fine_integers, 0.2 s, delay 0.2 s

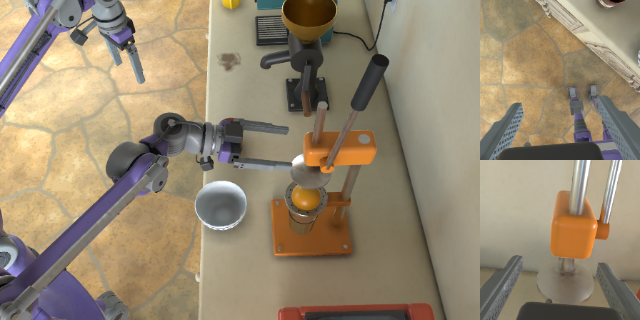R 560 -258 379, 69 -68 -26, -70 -71 0, 80. L 483 177 370, 0 0 -100, 0 -100 0, 80. Camera 143 -579 1148, 36 40 -84, 70 -72 -4
55993,-25822,37875,20187,-8266,15496,7970,48347,17664,36999,-31411,0,-41,8000

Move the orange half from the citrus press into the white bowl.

55807,-26452,27980,21703,-8884,13936,7970,48338,17650,36986,-31415,-1,0,8000
